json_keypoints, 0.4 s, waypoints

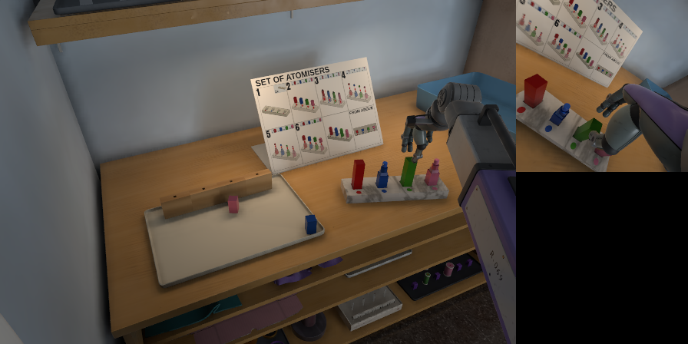R 533 -505 931, 1 1 -100, 78 -62 0, 36, tips 15 22 122, 23 73 123, 6 73 123, -8 31 78, -18 32 70. Base. Camera 170 331 1466, 63 -52 -57, -66 -75 -5
{"arm": {"points": [531.6, -506.2, 1051.3, 511.2, -487.1, 931.2, 555.0, -522.1, 931.3], "thumb": [14.9, 22.0, 121.9], "index": [23.5, 73.0, 123.0], "middle": [6.3, 73.0, 122.6], "ring": [-8.4, 31.1, 77.8], "little": [-18.1, 31.8, 69.7]}, "base": [0.0, 0.0, 0.000]}

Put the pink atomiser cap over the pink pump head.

{"arm": {"points": [625.2, -371.0, 1079.4, 604.8, -351.0, 959.4, 647.6, -388.7, 959.4], "thumb": [14.9, 21.5, 122.1], "index": [23.5, 73.3, 122.7], "middle": [6.2, 72.4, 122.4], "ring": [-8.5, 30.9, 77.5], "little": [-18.1, 32.7, 71.1]}, "base": [-0.1, 0.0, 0.000]}
